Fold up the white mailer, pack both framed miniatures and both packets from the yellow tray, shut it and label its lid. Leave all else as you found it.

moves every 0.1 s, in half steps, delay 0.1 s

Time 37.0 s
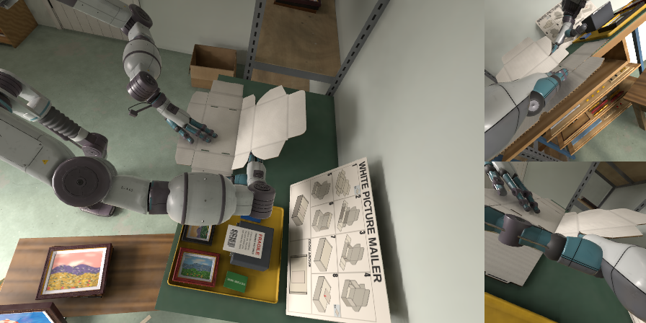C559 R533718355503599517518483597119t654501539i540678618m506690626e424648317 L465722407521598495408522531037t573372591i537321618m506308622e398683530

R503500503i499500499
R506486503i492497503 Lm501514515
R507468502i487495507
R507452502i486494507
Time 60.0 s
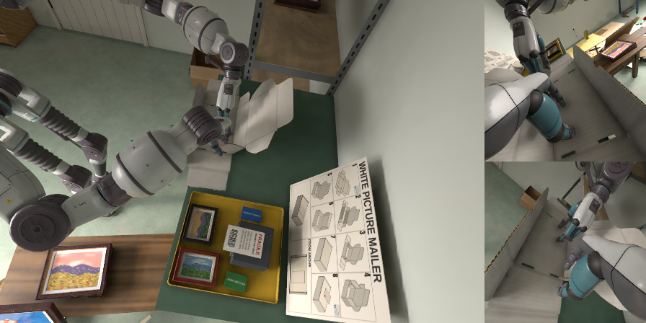C559 R505696380523597487534505594021t521529653i522588655m509554593e400666297 L503706423501600500503500600032t523479653i522408654m509446591e428649526

Rt500505500i501496500
Rt500505500i501496500
Rt500505500i501496500
Rt500505500i500496500
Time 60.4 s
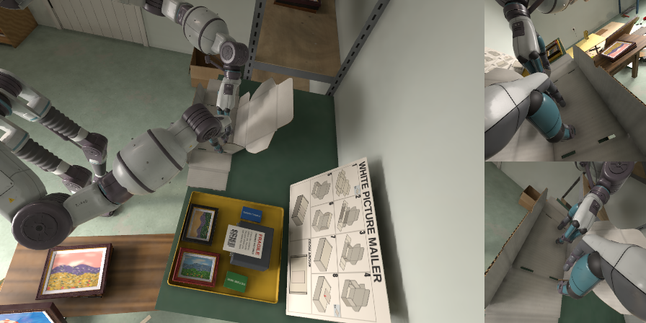C559 R505696381523596487535505593014t521534653i523583655m509554593e401666297 L503706423501600500503500600032t523479653i522408654m509446591e428649526

Rt500505500i500496500
Rt500505500i500496500
Rt500505500i501496500
Rt500505499i501496500
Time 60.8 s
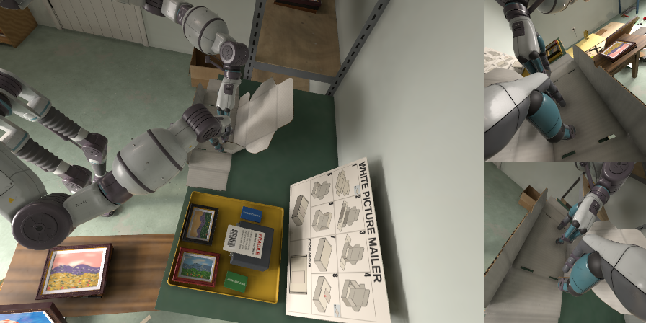C559 R505696381523596487535505593006t522540654i523578655m509554593e401666297 L503706423501600500503500600032t523479653i522408654m509446591e428649526

Rt499505499i500496500
Rt500505500i500496500
Ri500496500
Rt500498500i500496500
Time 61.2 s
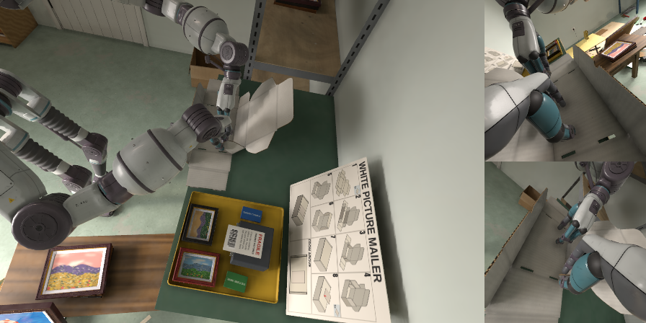C559 R505696381523596487535505593000t521546653i524573655m509554593e401666297 L503706423501600500503500600032t523479653i522408654m509446591e428649526

Ri501496500
Ri501495500
Rt500499500i501495500
Rt500504499i500498499
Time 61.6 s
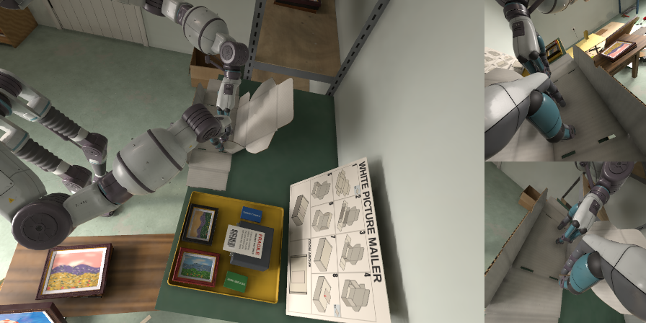C559 R505696381523596487535505593000t521544653i525568655m509554593e401666297 L503706423501600500503500600032t523479653i522408654m509446591e428649526

Rt500501500i500499500
Rt500502499i500498499
R501506504499502501500t501506498i501491497m500500497
R498510507499504501500t501512496i502486495m500499496
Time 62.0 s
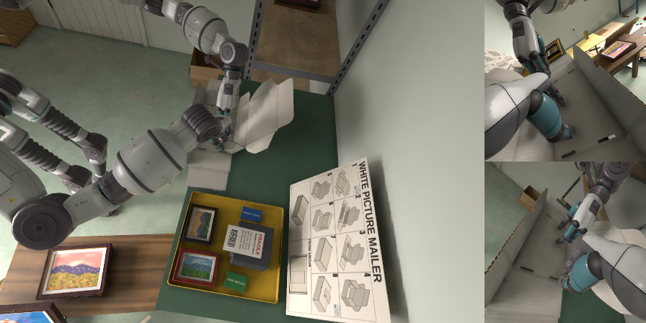C559 R505696381523596487535505593000t521545653i525566655m509554593e401666297 L503706423501600500503500600032t523479653i522408654m509446591e428649526

R495516510500506500500t502513496i502487495
R494520511500508500500m500500496
R494526514500510500500t502513496i502489496m500500496
R494534517500512500500m500500496e494512505
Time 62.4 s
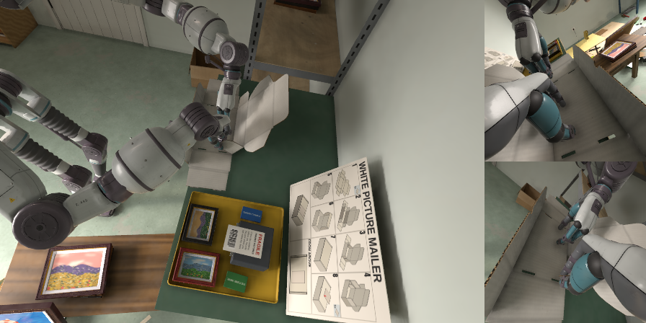C559 R503697383522596485539505592000t520545652i525563654m509554588e400668298 L503706423501600500503500600032t523479653i522408654m509446591e428649526

R496540517500512503500t505513496m500500496
R502544514501512504500
R505548512503510503500t508515496i501494498m500500497
R508548503t506516496i501493497m500501498
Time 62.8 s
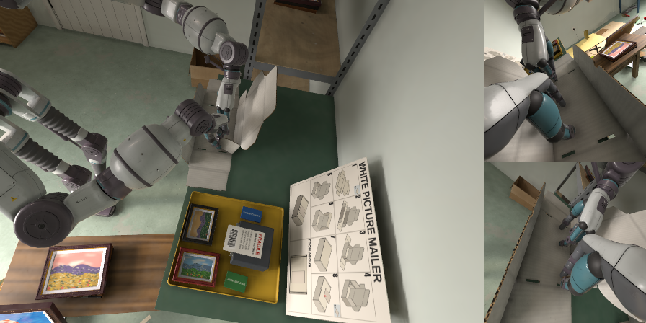C559 R501701387522596483546506589000t516542653i526559653m509555580e399670299 L503706423501600500503500600031t522479653i522408654m509446591e428649526

R510550496
R512550492
R513546491
hold
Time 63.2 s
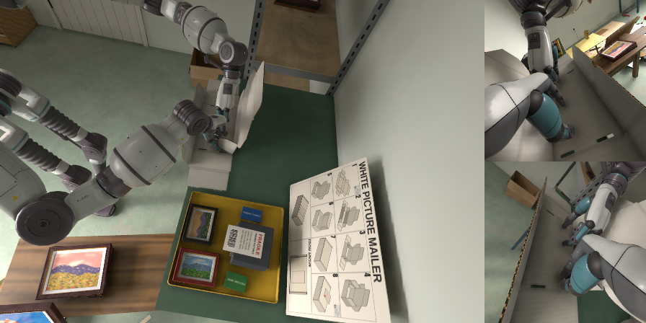C559 R501705388524595481548506587000t515540653i526556652m510557575e398672301 L503706423501600500503500600031t521478653i521407654m509446591e428650526

hold
R509538489
R505538490
R500538492
R498538491
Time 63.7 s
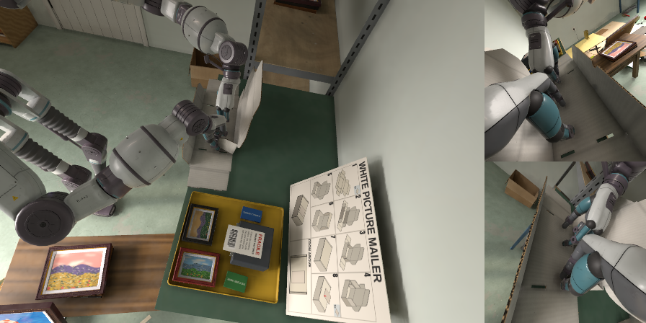C559 R501705388524595481548505587000t515540653i526556652m510557575e398672300 L503706423501600500503500600031t521478653i522407654m509446591e428650526

hold
hold
hold
L503508503504498502500
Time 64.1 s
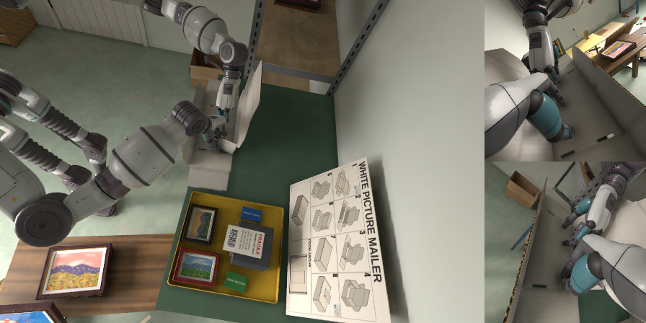C559 R500705388524595482548505587000t515541653i526557652m510557575e397672300 L503706423501600500503500600031t521478653i522407654m509446591e428650526

L504486504504492502500
L506474516501480504500
L509470527500470506500t500501500m500500502
L508482536498464507500e477482543
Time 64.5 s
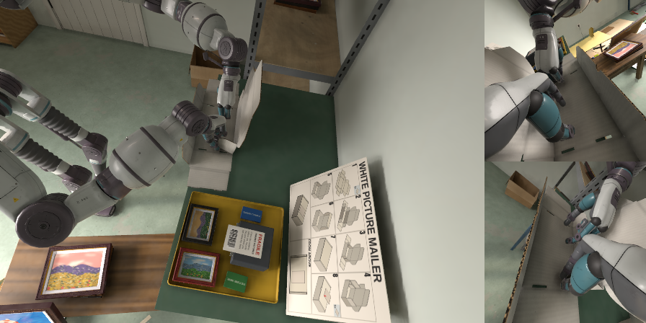C559 R500705388524595481548505587000t515541653i526557652m510557575e397672300 L503702425499600501493499600032t522478653i522406655m509446591e428648529

L507492537495462507500e474486546
L508496539494460508500e468490545
L505498538494460508500
L508494539495462507500
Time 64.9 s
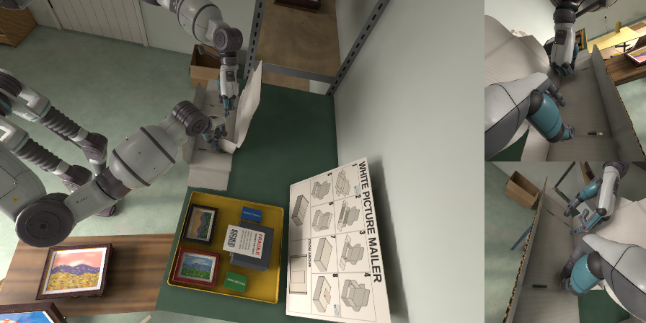C559 R500705388524595481548505587000t515541653i526557652m510557575e397673300 L504699433494600497466501594032t521479653i522406655m509446593e422645538

L505498538495462507500
L508498539495462507500
L507500540495460507500
L508498539495460507500
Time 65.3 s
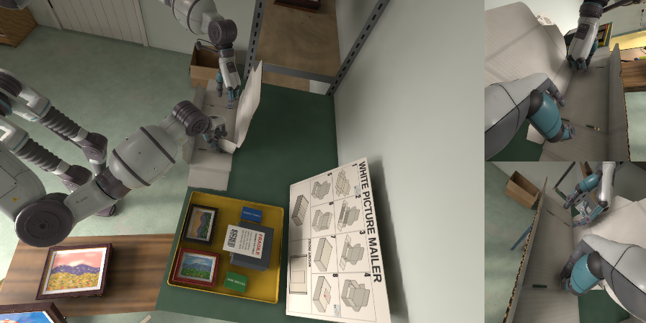C559 R500705388524595481548505587000t515541653i526557652m510557575e397672300 L504697442491599491439502579032t521479653i522406655m509446593e414643547

L508500539496462504500
L510502537496462504500
L508506536496462504500
L510504537494460503500e472488528
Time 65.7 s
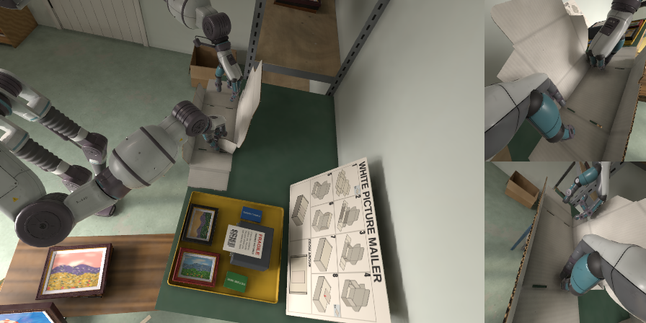C559 R500705388524595481548505587000t515541653i526557652m510557575e397672300 L505696449491599486422502562032t521479653i522406655m509446593e410642552

L510506537493460501500
L511506536494462500500
L510510534494462500500
L513508535494462500500
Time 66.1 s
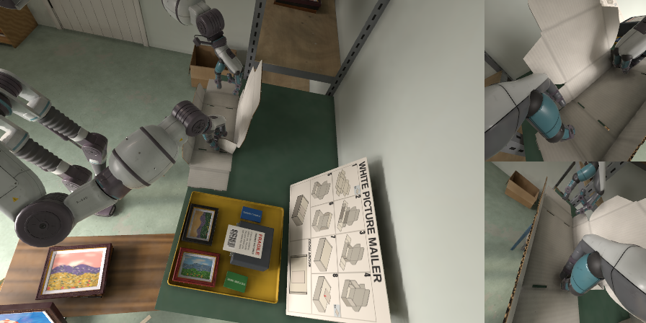C559 R500705388524595481548505587000t515541653i526557652m510557575e397672300 L506696456495598479408504538032t521479653i522406655m509446593e404640558

L514510533494460500500
L529506525494462497500
L543506512493464493500
L556508487489474491500i500499500
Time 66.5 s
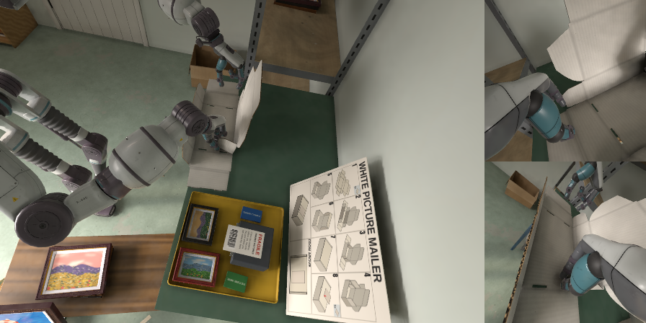C559 R500705388524595481548505587000t515541653i526557652m510557575e397672300 L510696462503596474401506512032t521479653i522406655m509446593e399642560

L557514464486486491500
L532518455479502495500e512524481
L495524456473514497500
R499538493 L467516476473522500500i501505500
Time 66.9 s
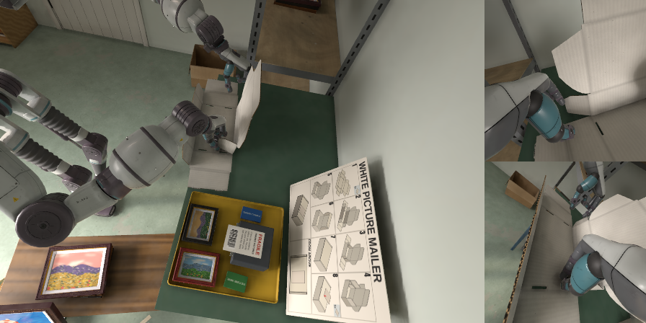C559 R500705388524595481548505587000t515540653i527555651m510557575e397672300 L518698457510592463401512503036t521479653i520399655m509446593e402648556

L452510492477526502500i501510499
L450502502479530503500i502512499
L450502489479532503500i502515499
L453496470484528501500i502516499
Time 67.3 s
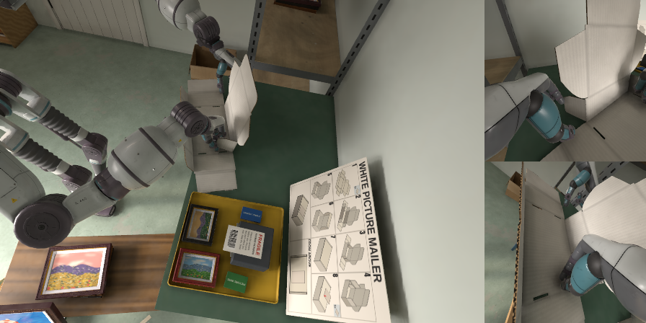C559 R499705388523595482548505587000t514540653i527552650m510557575e397673299 L509699456501586448402512517037t522479653i520398654m509446593e396645561

L457498450493520498500i502515499
L467502435496508493500i502513499
L481508428496496487500
L493510425496490484500
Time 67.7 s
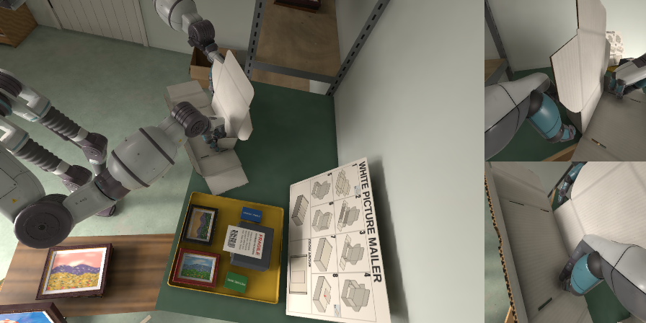C559 R500705387524595482548505587000t512540653i528550649m510557575e397673299 L501698444502583444405518524032t521479653i522408654m509446593e394647561

L503514427496488484500i501507499
L519514429495488486500i500502500
L531518428495488488500t512492501i500498500e514576444
L532518438t516487502i499495501e515562448
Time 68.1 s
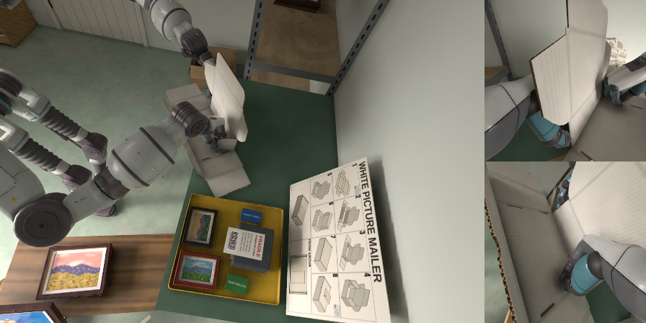C559 R500706387523595481548506587000t510540653i528546647m510557577e397673299 L502698436512581443405526518039t508490651i523415654m509446593e394655557

L525520456t521482503i499493501e509548462
L504518483497496500500t525478502i499493501e493528487
L487512509496498501500t528474501e478504512
Ri499505503 L480506535496500504500t529474500e472476531
